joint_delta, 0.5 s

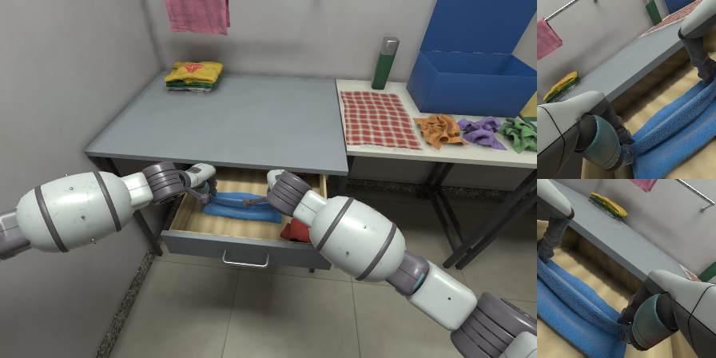R joints 71 22 -62 97 8 -71 56, 779 52 714, 17 2 -99, 98 13 17, 0, tips 21 44 154, 31 64 155, 5 62 154. L joints 75 56 -67 103 26 -46 54, 779 271 713, 17 -2 -98, -97 14 -18, 0, tips 21 -43 155, 29 -64 155, 6 -62 154. Torso joints 401. Base. Head 7 45. Camera 228 10 1355, 71 9 -70, 12 -99 0

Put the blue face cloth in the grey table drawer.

R478505493497427550528500t503527490i498483493m501494497 L466496512495401541560500t503472490i500517493m501506497 T501
